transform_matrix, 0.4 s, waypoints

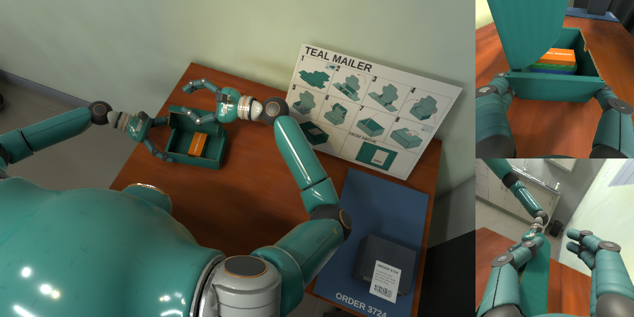R 470 63 971, -8 99 -14, 88 13 46, 35, tips 0 -26 146, 12 26 146, -12 26 147. L 434 123 782, 14 -90 -41, -99 -15 0, 111, tips 0 65 146, 12 -63 147, -12 -63 147. Base. Camera 22 -250 1644, 43 17 -89, 34 -94 -1
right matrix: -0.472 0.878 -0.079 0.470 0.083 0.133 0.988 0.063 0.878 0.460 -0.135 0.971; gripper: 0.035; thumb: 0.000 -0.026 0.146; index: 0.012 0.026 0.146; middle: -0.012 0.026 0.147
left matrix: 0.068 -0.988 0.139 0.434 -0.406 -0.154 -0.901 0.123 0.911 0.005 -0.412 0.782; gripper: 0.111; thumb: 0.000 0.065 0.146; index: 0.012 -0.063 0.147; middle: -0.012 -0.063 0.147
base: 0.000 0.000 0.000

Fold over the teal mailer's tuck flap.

right matrix: -0.641 0.765 -0.053 0.443 0.058 0.117 0.991 0.060 0.765 0.633 -0.120 0.942; gripper: 0.040; thumb: 0.000 -0.030 0.146
left matrix: 0.076 -0.988 0.134 0.433 -0.408 -0.153 -0.900 0.123 0.910 0.014 -0.415 0.779; gripper: 0.096; thumb: 0.000 0.052 0.149; index: 0.012 -0.050 0.149; middle: -0.012 -0.050 0.149
